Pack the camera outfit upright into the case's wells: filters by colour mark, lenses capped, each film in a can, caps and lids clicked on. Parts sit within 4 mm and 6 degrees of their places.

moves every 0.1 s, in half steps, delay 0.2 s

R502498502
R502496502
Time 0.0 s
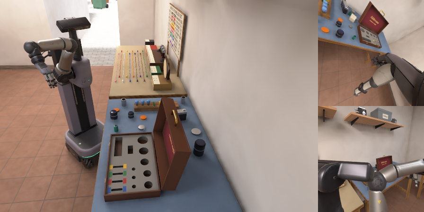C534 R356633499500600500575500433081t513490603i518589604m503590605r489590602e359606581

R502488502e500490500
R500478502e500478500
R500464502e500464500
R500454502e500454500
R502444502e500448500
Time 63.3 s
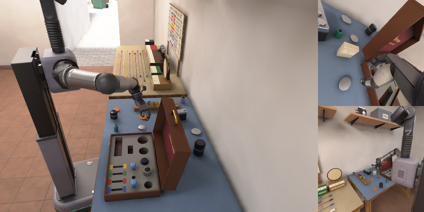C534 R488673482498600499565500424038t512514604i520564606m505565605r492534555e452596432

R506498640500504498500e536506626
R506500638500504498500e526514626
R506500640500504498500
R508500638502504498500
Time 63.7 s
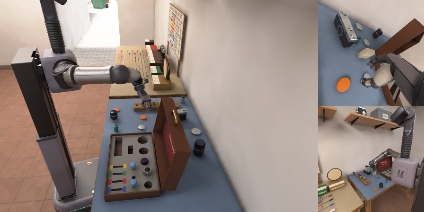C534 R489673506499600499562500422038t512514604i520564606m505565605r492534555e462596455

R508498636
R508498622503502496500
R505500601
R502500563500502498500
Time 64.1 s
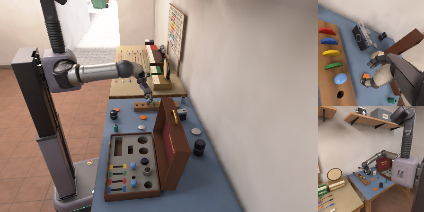C534 R491673530499600500561500420038t512514604i520564606m505565605r492534555e463600478

hold
R499498506
hold
hold
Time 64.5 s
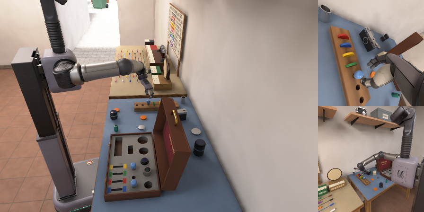C534 R492673541500600500560500420038t512514604i520564606m505565605r492534555e461603491

hold
hold
R498498498
R496498497
R496498497
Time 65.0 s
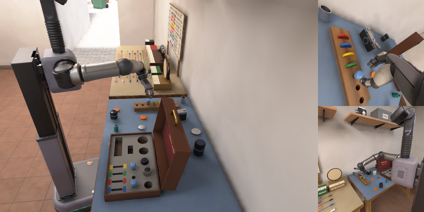C534 R492674541500600500560500420038t512514604i520564606m505565605r492534555e461603491

hold
hold
hold
R496518499t500503500i500498500m500499500
R496536499t501507499i500496499m500497499r500500499
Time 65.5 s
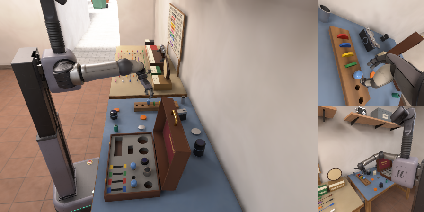C534 R492673540500600500560500420038t512514604i520564606m505565605r492534555e461603491

R496554499t500502500i500498500m500499500r500500501
R498554500t500503500i500496500m500497500r500500501
R498546500t500508501i500491501m500489501
R498530502t500503500i500499500m500499500r500500499
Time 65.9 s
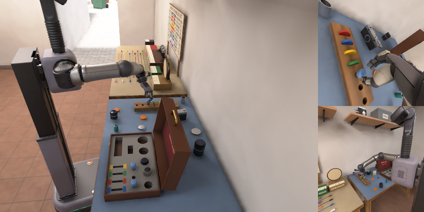C534 R491680540500600500560500420031t513518604i520562605m505563605r492534555e461605492

Rt500501500i500497500m500499500r500500499
R496506499t500500499i500497500m500499500
Rt500505499i500494499m500495499
R498500500t501510498i499493498m500494498r500500498
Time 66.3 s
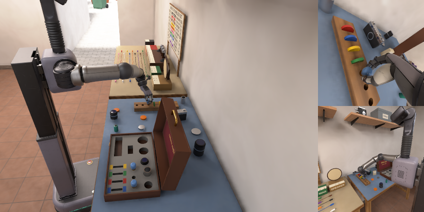C534 R491685540500600500560500420024t513522604i520557606m505559605r492534555e460609493

Rt501509498m500496499
Ri499495499r500500498
Rr500500498
Rr500500498
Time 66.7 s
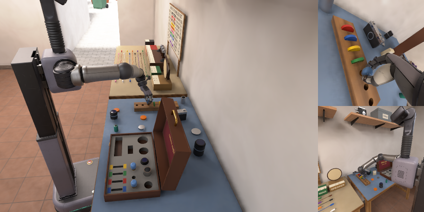C534 R491685540500600500560500420020t513523604i520555605m505555605r492534553e460609493

Rr500500498
hold
Rr500500498
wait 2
R498486500r500501498
R498474500
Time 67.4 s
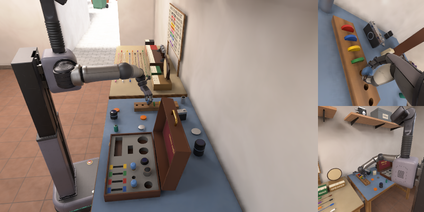C534 R491685540500600500560500420020t513523604i520555606m505555605r492534549e460609493

R498456500
R497444496
R494434471502498502500
R492432438503496506500
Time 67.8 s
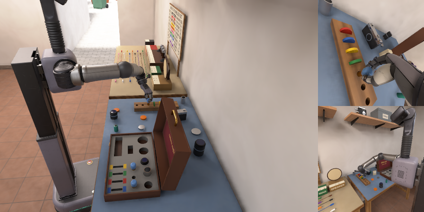C534 R491681540500600500560500420020t513523604i520555606m505555605r492535548e461607492

R487444403505494511500e516454379
R481458381506492513500t501509498i499493498m500496499r500501499
R479472368508492515500t501510498
R478482364508492515500t501511498
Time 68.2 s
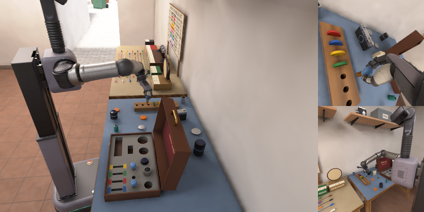C534 R490670529496600502562504421020t513523604i520555606m505555605r492535548e463599481

R480488364508492515500t501511497m500496498
R482492364506492513500
R486492365507492511500
R488492363507492511500e432518360
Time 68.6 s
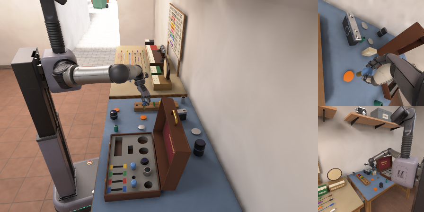C534 R487667505488599507565514425019t512523604i520555606m505555605r492536547e461595454

R490490363507492509500e419528366
R494490364505492505500e406538373
R496488364504492503500
R500488365504492501500
